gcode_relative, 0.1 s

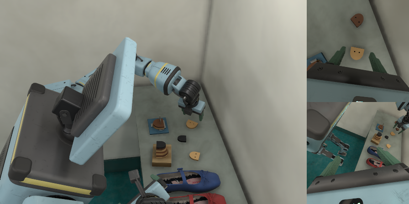R 309 -169 1060, -14 74 -66, 84 44 32, 110. L 621 331 841, 21 26 -94, 76 -65 -1, 72. Base. Camera 281 -626 1800, 12 74 -66, 99 -16 0

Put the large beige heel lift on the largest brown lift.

T2 G91 G1 X0.2 Y-0.1 Z-2.5
